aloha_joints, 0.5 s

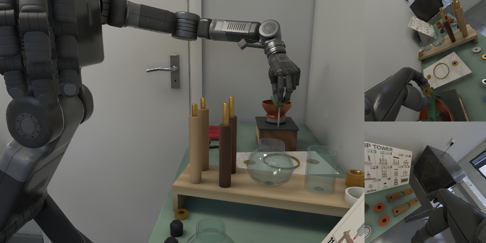R joints 116 102 -96 132 -120 104 -100, 288 -501 348, 0 0 -100, 50 -87 0, 96, tips 15 -12 123, 21 106 124, 4 106 125, -13 107 122, -28 104 102. L joints 76 38 -81 58 114 -62 -64, 587 220 185, 4 -2 -100, -30 95 -3, 16, tips 15 -32 124, 23 -62 125, 6 -63 124, -10 -40 63, -21 -39 57. Torso joints 373. Base. Camera 439 -759 377, -15 95 -26, 99 15 -3
[1.324, 0.672, -1.412, 1.020, 1.993, -1.077, -1.120, 0.17, 0.015, -0.032, 0.124, 0.023, -0.062, 0.125, 0.006, -0.063, 0.124, -0.010, -0.040, 0.063, -0.021, -0.039, 0.057, 2.023, 1.788, -1.681, 2.296, -2.087, 1.823, -1.751, 1.00, 0.015, -0.012, 0.123, 0.021, 0.106, 0.124, 0.004, 0.106, 0.125, -0.013, 0.107, 0.122, -0.028, 0.104, 0.102, 0.373, 0.000, 0.000, 0.000]

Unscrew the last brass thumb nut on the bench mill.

[1.594, 0.794, -1.911, 1.436, 1.545, -0.567, 0.075, 0.01, 0.017, -0.056, 0.114, 0.022, -0.050, 0.121, 0.006, -0.050, 0.119, -0.010, -0.040, 0.059, -0.021, -0.040, 0.054, 2.025, 1.787, -1.677, 2.295, -2.084, 1.828, -1.752, 1.00, 0.015, -0.012, 0.123, 0.021, 0.106, 0.124, 0.004, 0.106, 0.125, -0.013, 0.107, 0.122, -0.028, 0.104, 0.102, 0.371, 0.000, 0.000, 0.000]
